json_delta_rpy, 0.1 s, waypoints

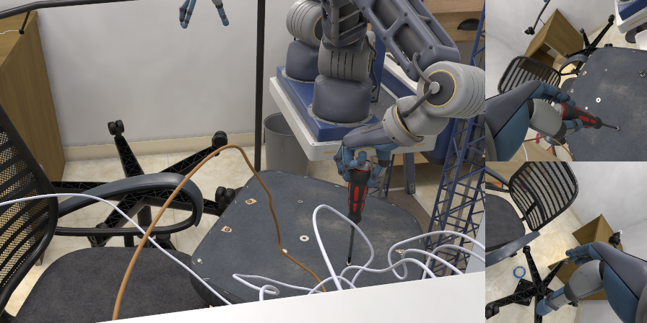R 521 8 951, 0 0 -100, 100 0 0, 81, tips 13 -10 103, 18 89 104, 3 90 105, -11 90 102. L 337 578 848, 4 -3 -100, -69 72 -5, 21, tips 11 -20 104, 19 -52 104, 5 -55 105, -8 -37 47. Camera 651 1224 1289, -16 -84 -51, -98 18 1

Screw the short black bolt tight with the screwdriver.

{"right": {"position": {"x": 0.0, "y": -0.1, "z": 0.0}, "rotation": {"roll": 0.0, "pitch": -0.1, "yaw": 0.0}}, "left": {"position": {"x": 2.2, "y": 1.5, "z": 2.0}, "rotation": {"roll": 0.3, "pitch": 0.0, "yaw": 41.2}, "grip": 0.07, "thumb": {"thumb_x": -0.6, "thumb_y": -21.3, "thumb_z": -6.9}, "index": {"index_x": -0.8, "index_y": 3.9, "index_z": -0.8}, "middle": {"middle_x": -1.2, "middle_y": 17.0, "middle_z": -8.1}, "ring": {"ring_x": 0.1, "ring_y": 0.9, "ring_z": 1.0}}}
